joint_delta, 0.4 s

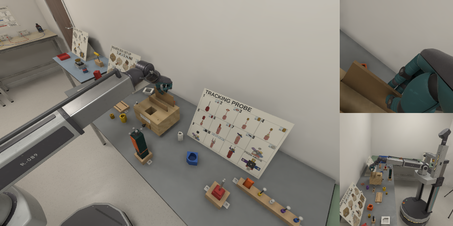R joints 17 96 236 -1 -59 2, 840 -236 216, 1 0 -100, 94 -33 0, 5, tips 15 37 122, 24 57 122, 6 56 122, -8 31 78, -18 32 71. Torso joints 664. Base. Camera 202 -598 756, 63 33 -70, 41 -91 -6

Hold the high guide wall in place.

R500500500500500500495t500505499i500497500m500498499r500500499l501501499 B500500500
